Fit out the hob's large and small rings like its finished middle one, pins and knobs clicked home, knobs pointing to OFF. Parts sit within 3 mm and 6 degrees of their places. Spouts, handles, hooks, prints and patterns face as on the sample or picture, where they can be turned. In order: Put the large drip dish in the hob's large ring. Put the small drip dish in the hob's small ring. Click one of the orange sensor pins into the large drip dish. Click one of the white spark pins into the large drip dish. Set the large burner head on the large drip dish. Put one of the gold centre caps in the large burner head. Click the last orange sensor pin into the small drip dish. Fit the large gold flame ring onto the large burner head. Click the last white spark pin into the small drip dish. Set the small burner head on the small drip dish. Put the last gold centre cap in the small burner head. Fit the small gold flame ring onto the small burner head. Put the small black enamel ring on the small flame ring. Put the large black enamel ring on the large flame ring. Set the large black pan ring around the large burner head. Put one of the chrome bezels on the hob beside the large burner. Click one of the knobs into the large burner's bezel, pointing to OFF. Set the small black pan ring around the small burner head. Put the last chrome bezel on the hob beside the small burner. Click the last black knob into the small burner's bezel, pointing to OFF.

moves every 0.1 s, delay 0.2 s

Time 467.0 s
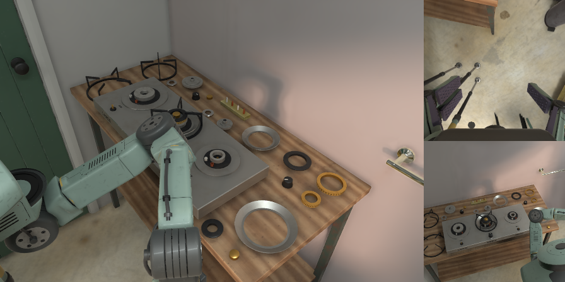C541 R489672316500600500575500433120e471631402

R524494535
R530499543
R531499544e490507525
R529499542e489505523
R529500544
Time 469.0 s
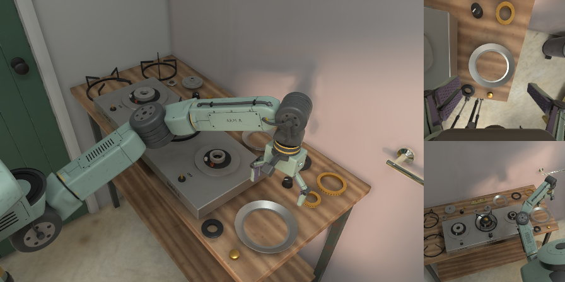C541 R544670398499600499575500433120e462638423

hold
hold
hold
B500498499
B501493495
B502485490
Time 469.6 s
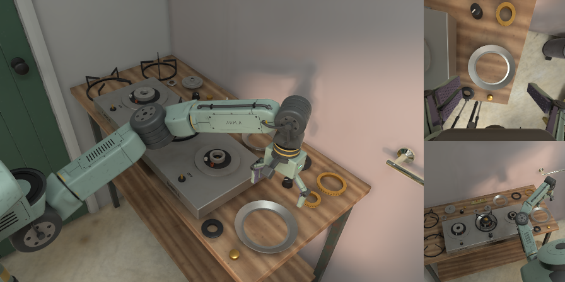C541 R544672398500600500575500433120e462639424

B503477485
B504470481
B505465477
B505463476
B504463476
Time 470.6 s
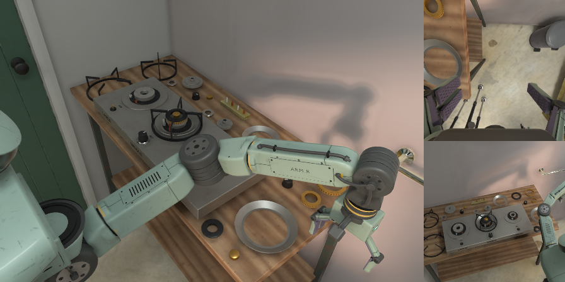C541 R576672354500600500565500424120e498639391

B501492494
hold
hold
hold
hold
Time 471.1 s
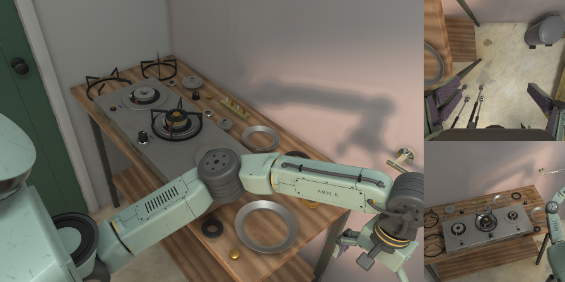C541 R583672341500600500562500422120e507639381

hold
R496491503500499500460
R491484508499497499460
R478487518496493496460
R465495528494489495460e464503552
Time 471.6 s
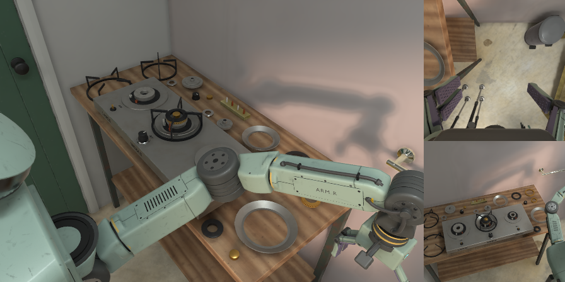C541 R583672342500600500562500422120e506639381

R458499534493487494460e455507557
R457500534493487494460e450510553
R457501534494487494460e448512547
R457501535494487494460e445514542
R456501535494487494460e442516537
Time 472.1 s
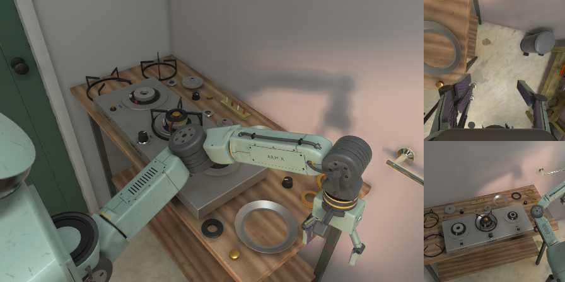C541 R564667357511599492576486436085e486641406

R457501535495487494460e440517531
R458501535496487493460
R458501535496487493466
R458501535496486493500
R457502536497486492500e435523509
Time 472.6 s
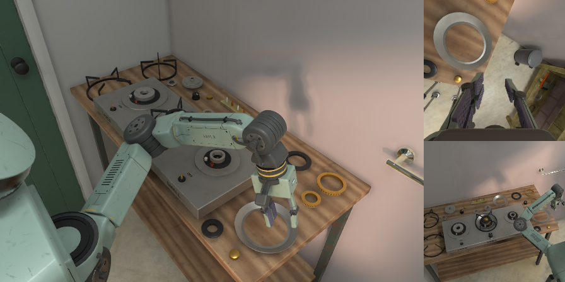C541 R540667376528595487586469459039e454649425

R458502534497487492500
R458504534498487492500
R466510528499490494500
R476515520499493496500
R488515511
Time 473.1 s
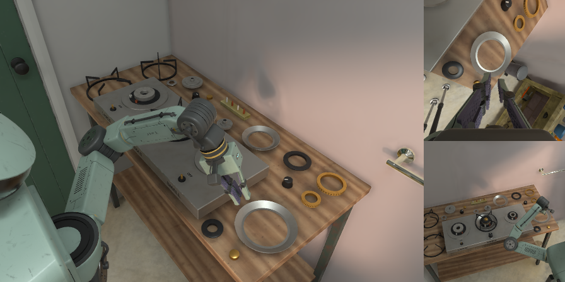C541 R519668393544589491587455481014e419664429

R496511504500499500500
R500506500
hold
R500501500
hold
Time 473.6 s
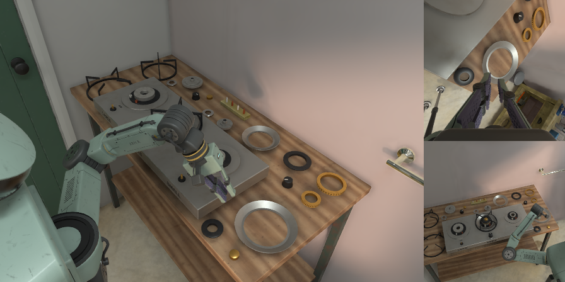C541 R511675400550586494586450490014e409673427

hold
hold
R503504500500499500500
R506512501e500502499
R505528501
R503543501
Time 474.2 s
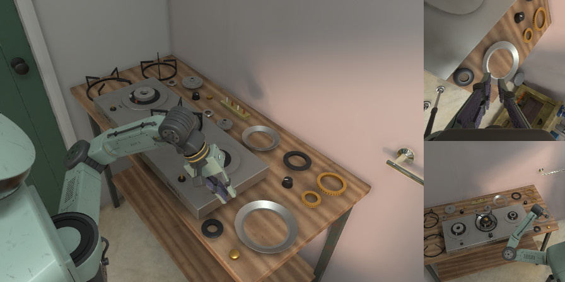C541 R511676400550587495586450490014e410674427

R502545500
R500536500
R499524500e493514495
R500512500
R500505500
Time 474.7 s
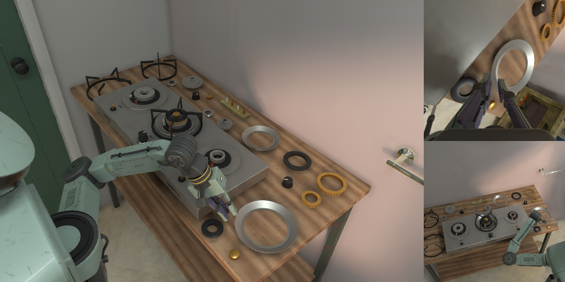C541 R513697400550586494586450490014e406687423

R500502500
hold
hold
hold
R505509500
R510518499
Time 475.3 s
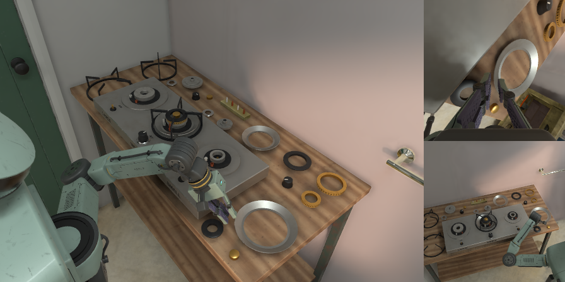C541 R513699400550587495586450490014e405689423

R511518499
R508513499
R503506499
R502503500
R502503500500499501486
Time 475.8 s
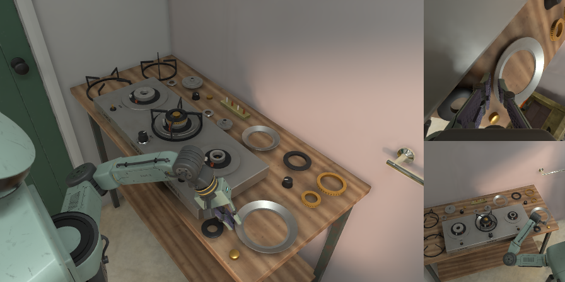C541 R517705400550586495586450490014e408693422

hold
R501503500500500500500
hold
hold
hold
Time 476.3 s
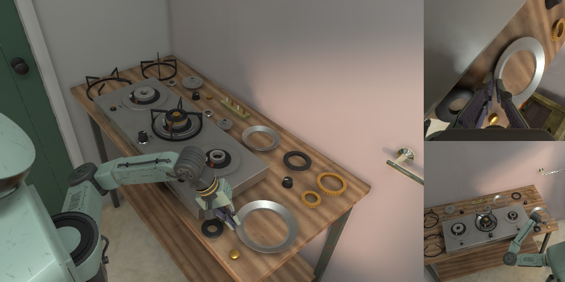C541 R517706400549587495586450491006e408693423

hold
hold
R500498500499500499500
R501491500499499495500
R501482500499499491500e491507495
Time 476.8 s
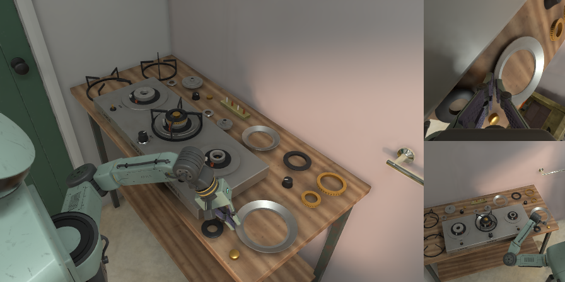C541 R517706400551586495586449490004e408693422

R502475500498500487500e487510493
R502475500498501487500
R501480500499500489500
R500482501500499493500
R498480504500499497500
